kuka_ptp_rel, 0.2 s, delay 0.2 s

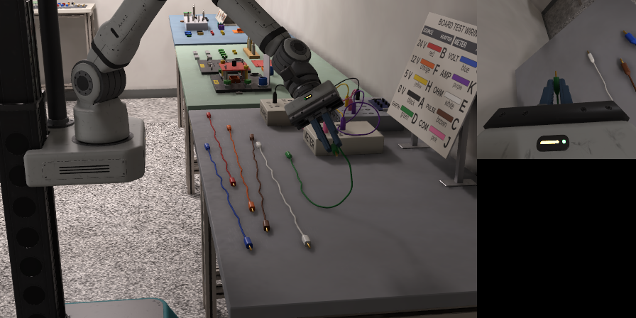R joints 39 35 94 -74 24 -41, 562 -516 173, 26 -71 -66, -83 19 -53, 11. Torso joints 462. Base. Camera 218 -1826 590, 11 94 -32, 99 -12 -1

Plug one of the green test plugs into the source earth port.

PTP_REL {A1 -3.29, A2 -3.96, A3 5.76, A4 -3.22, A5 -1.10, A6 11.32}
GRIP(0.3)
